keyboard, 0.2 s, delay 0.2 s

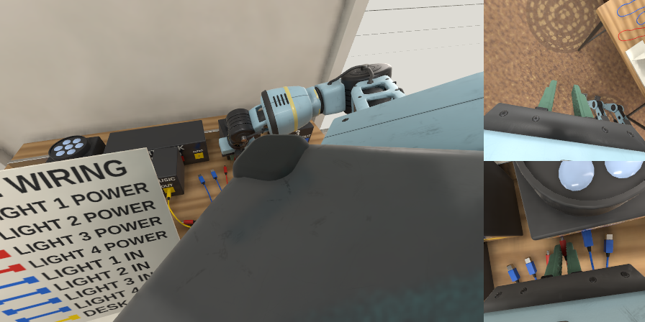R -26 518 491, -11 94 34, 95 0 31, 10. L -464 232 -461, -29 94 18, 54 0 84, 30. Base. Head -58 48. Camera 565, 0 74 67, 100 0 0

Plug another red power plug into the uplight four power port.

R> a1 r1 w3 x10
